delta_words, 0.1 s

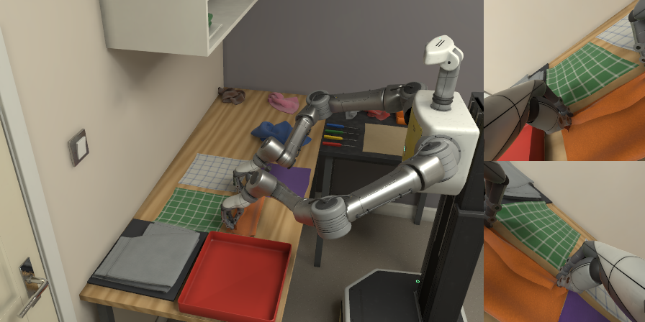R 7 1163 1639, 0 100 -1, -99 0 15, 0, tips 18 47 135, 25 57 136, 5 52 135, -11 52 132. L -31 1164 1439, 1 100 0, 99 -1 -15, 0, tips 18 -48 133, 26 -57 137, 6 -54 136, -11 -52 132. Base. Camera 1195, 0 53 85, 100 0 0

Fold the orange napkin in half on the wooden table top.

R right 4 away 1 tipaway 0t506543474i495474487m501487492 L right 4 open 1t505461476i492527486m499515492r500500500 B500500500
